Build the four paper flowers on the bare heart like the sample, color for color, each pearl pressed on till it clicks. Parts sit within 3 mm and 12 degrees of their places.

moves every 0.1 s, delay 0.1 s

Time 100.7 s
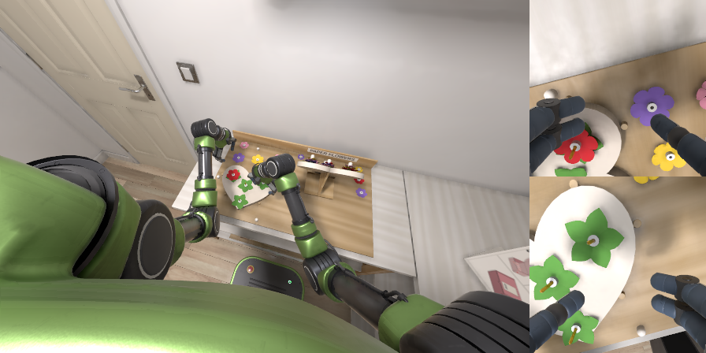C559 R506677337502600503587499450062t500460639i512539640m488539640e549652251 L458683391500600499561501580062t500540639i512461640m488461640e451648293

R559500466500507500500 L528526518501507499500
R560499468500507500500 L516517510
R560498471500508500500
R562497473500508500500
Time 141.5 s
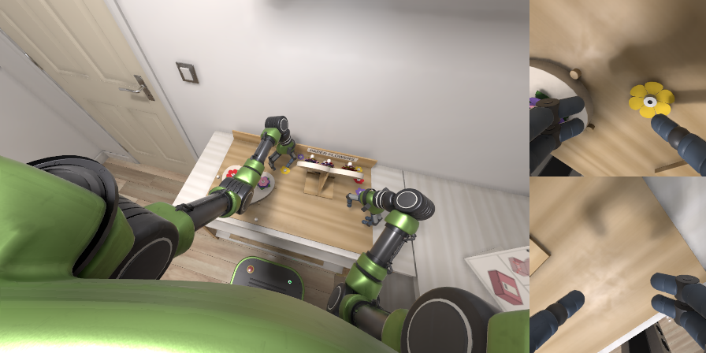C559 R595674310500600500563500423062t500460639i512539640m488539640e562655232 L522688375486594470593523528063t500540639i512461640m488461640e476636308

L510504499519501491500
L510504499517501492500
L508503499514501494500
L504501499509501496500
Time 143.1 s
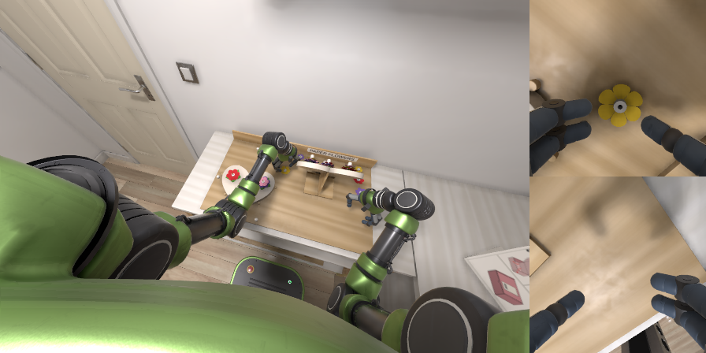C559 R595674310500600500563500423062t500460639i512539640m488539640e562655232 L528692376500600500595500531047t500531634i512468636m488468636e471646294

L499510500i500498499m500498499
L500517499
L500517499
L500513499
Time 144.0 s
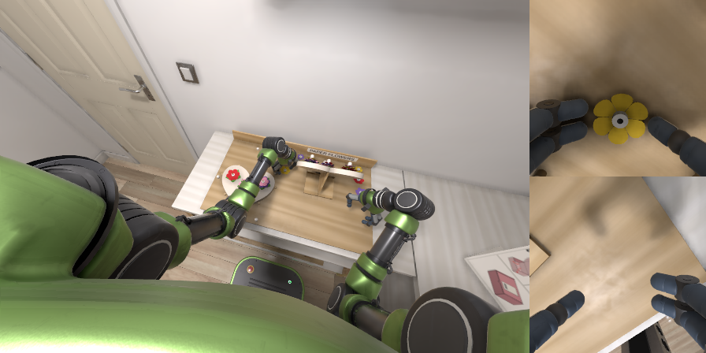C559 R596674310500600500563500423062t500460639i512539640m488539640e562655232 L528699376500600500595500532054t500536633i512465635m488465635e471646294

hold
L499500499t500501501
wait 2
L499501499t500495496i500505496m500505496
L499502500
Lm500504497
Lt500497499i500503499m500503499
Lt500495500i500505500m500505500
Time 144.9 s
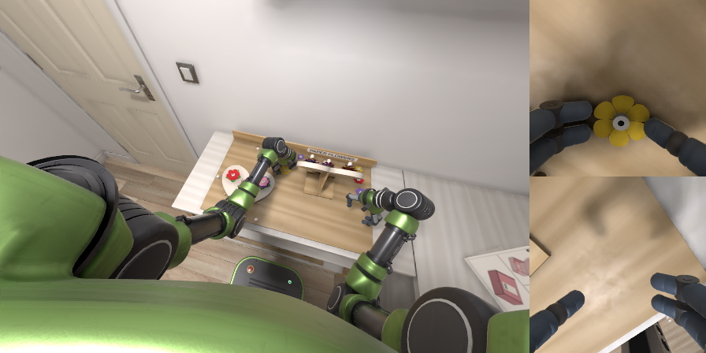C559 R596674310500600500563500423062t500460639i512539640m488539640e562655232 L528699376500600500595500532045t500531630i512470631m488470631e471646294

Lt500495500i500505500m500505500
L500497499t500495500i500505500m500505500
L500495499t500495500i500505500m500505500
L499491499t500499499i500501499m500501499
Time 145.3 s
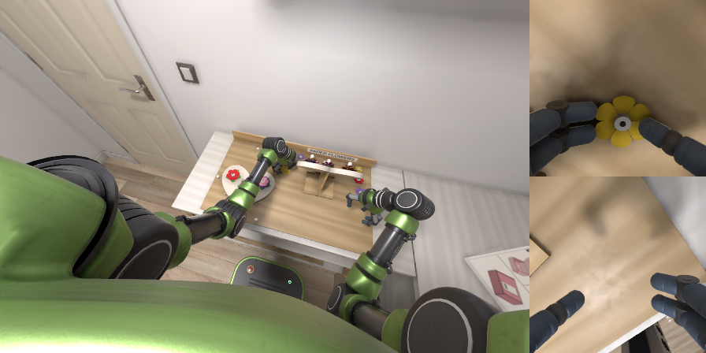C559 R596674310500600500563500423062t500460639i512539640m488539640e562655232 L528699376500600500595500532034t500526630i512475631m488475631e471646294

L498488499t500498498i500501499m500501499
L491482498500499500500
L481477496500497500500t500498499
L466475493500495500500
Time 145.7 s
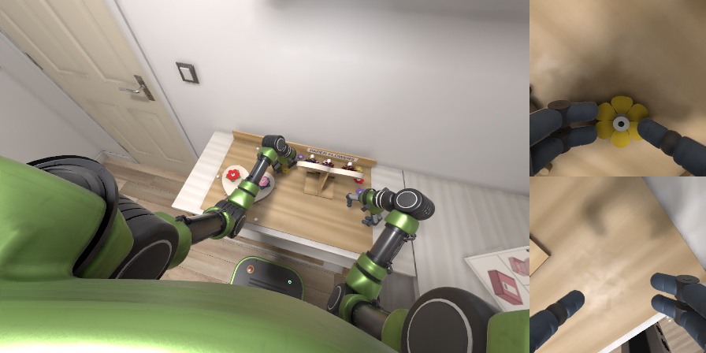C559 R595674310500600500563500423062t500460639i512539640m488539640e562655232 L527695376500600500595500532034t500526629i512475631m488475630e471646294

L453476490499494501500
L445479487499493501500
L442482485499492501500
L442487483500492500500
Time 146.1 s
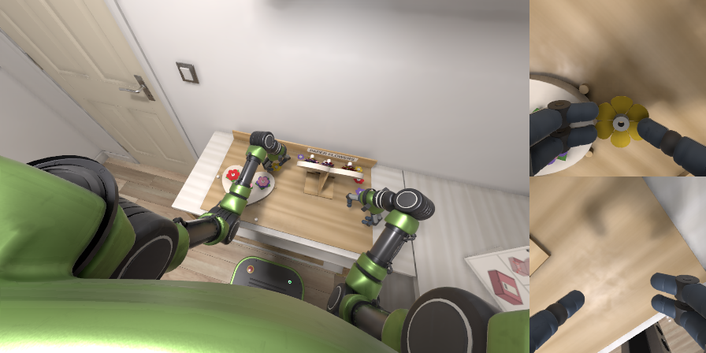C559 R596674310500600500563500423062t500460639i512539640m488539640e562655232 L510686373499600500592501539034t500526629i512475631m488475630e463650286

L442490482500492500500
L441492480500492500500
L441493480500492501500
L441495479500492500500
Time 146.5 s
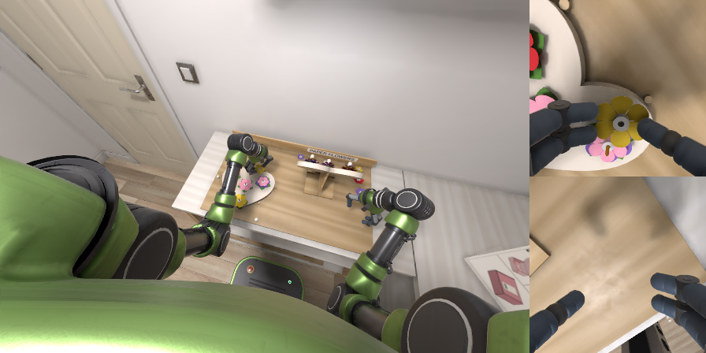C559 R596674310500600500563500423062t500460639i512539640m488539640e562655232 L492683367500600500588500547034t500526629i512475631m488475630e457653279

L443496479500492500500
L450500481500493500500
L461503485500495501500
L476504490500497501500
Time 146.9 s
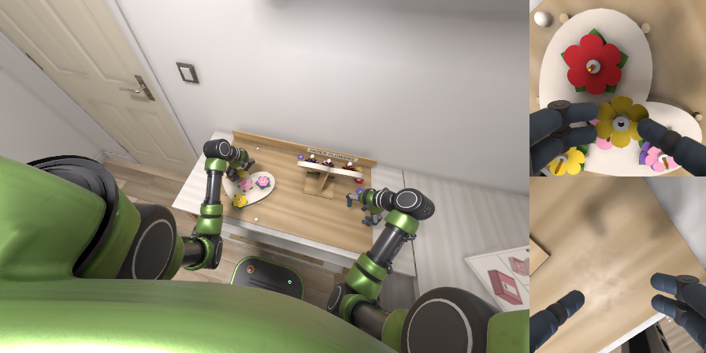C559 R596674310500600500563500423062t500460639i512539640m488539640e562655232 L472682360501600500583499556034t500526629i512475631m488475630e453655269

hold
Lm500502500
hold
hold
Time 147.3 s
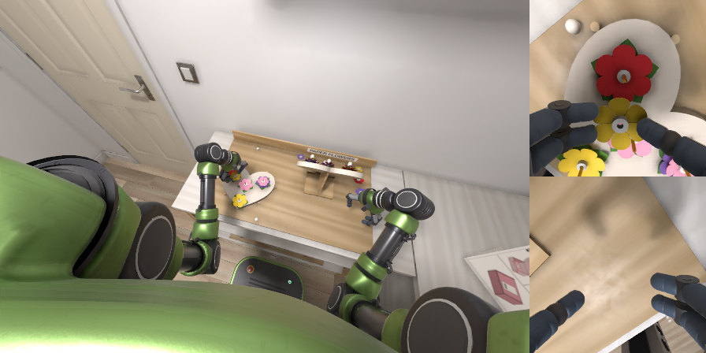C559 R596674310500600500563500423062t500460639i512539640m488539640e562655232 L466683358500600500582500558033t500525629i512475630m488475630e452655266

hold
L490502514500500501500
L481504527
L482506526501500501500
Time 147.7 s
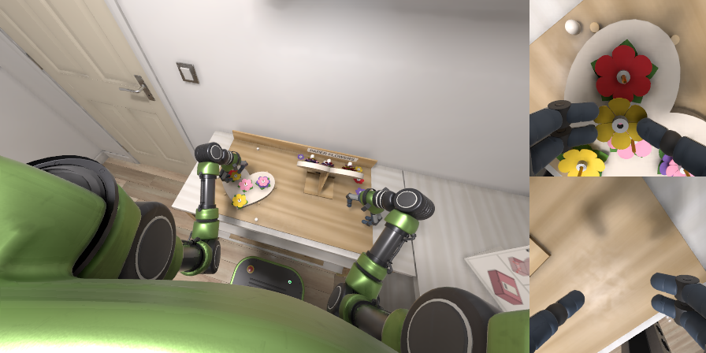C559 R596674310500600500563500423062t500460639i512539640m488539640e562655232 L465683360499600500582500558033t500525629i512475630m488475631e452655270

L490506514
L497506503
L500506499
L500508498
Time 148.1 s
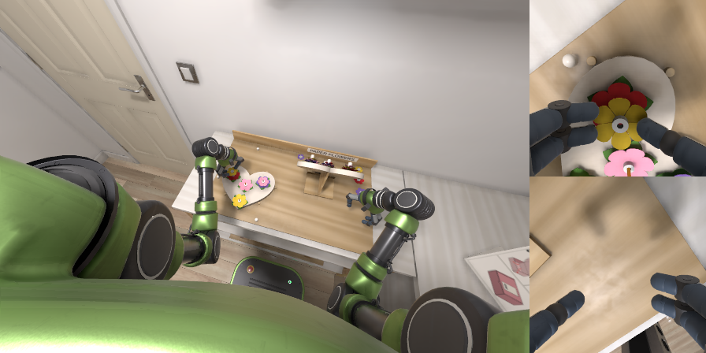C559 R596674310500600500563500423062t500460639i512539640m488539640e562655232 L461685365499600501582501558033t500525629i512475630m488475631e452654272

L500510499
L500511499
L500511499
L500508499
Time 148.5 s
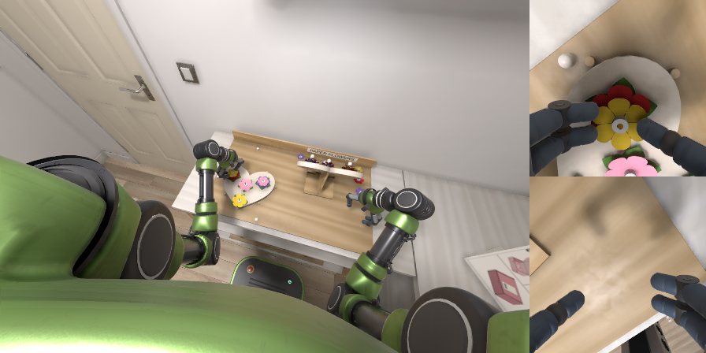C559 R596674310500600500563500423062t500460639i512539640m488539640e562655232 L461689366499600501582501558033t500525629i512476630m488475631e452654272

hold
hold
hold
hold
